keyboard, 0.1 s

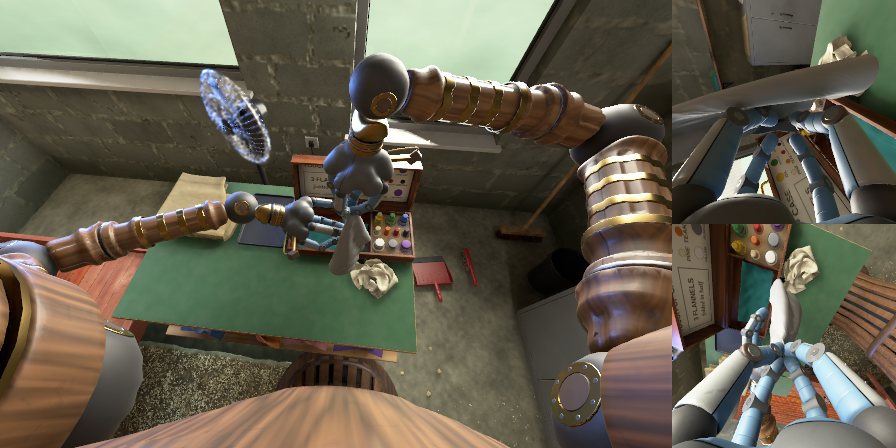R 30 485 355, -10 99 1, -55 -5 -83, 0, tips 0 -10 180, 10 1 179, 0 10 178, -11 3 180. L 19 648 392, 91 41 3, -27 64 -72, 32, tips 0 26 178, 26 0 179, 0 -26 179, -26 0 179. Camera 1708, 0 85 53, 100 0 0

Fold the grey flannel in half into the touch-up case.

R> x1
